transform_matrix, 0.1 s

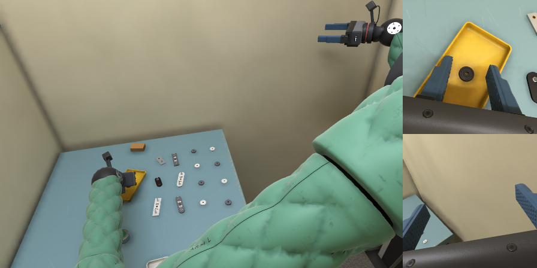R 827 -43 416, 65 76 -7, 76 -65 4, 110. L 665 765 43, 72 -7 -69, -10 -100 0, 44. Camera -134 554 778, 80 -9 -59, -18 -98 -9
right matrix: 0.018 0.763 0.646 0.827 0.080 -0.646 0.760 -0.043 0.997 0.038 -0.073 0.416; gripper: 0.110
left matrix: 0.689 -0.098 0.718 0.665 -0.067 -0.995 -0.071 0.765 0.722 0.001 -0.692 0.043; gripper: 0.044

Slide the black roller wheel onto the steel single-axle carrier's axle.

right matrix: 0.017 0.763 0.646 0.827 0.079 -0.646 0.760 -0.043 0.997 0.038 -0.071 0.416
left matrix: 0.689 -0.098 0.718 0.667 -0.067 -0.995 -0.071 0.765 0.722 0.000 -0.692 0.038
